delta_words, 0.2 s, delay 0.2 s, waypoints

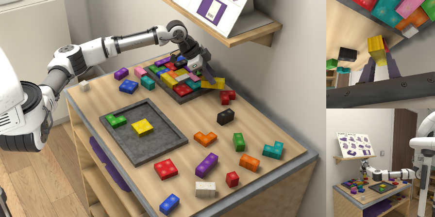R 178 849 1148, 59 80 -9, 14 0 99, 26. Base. Camera 953, 0 65 76, 100 0 0

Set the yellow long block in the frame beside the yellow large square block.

R left 91 up 18 away 31 cw 11 close 11 B500500500
